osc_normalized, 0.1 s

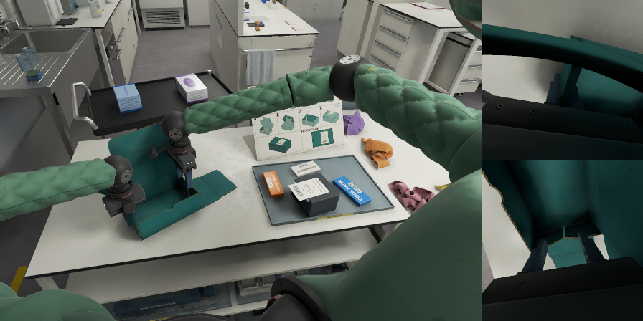R 801 108 95, 0 -1 -100, 98 21 0, 57. L 751 300 25, 1 0 -100, 27 -96 0, 9. Base. Camera 43 235 774, 72 -32 -62, -39 -92 2

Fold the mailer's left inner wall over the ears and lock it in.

[0.015, -0.119, 0.038, 0.005, -0.007, -0.160, 0.30, -0.005, -0.005, 0.006, 0.000, 0.000, 0.000, 0.88, 0.000, 0.000, 0.000]
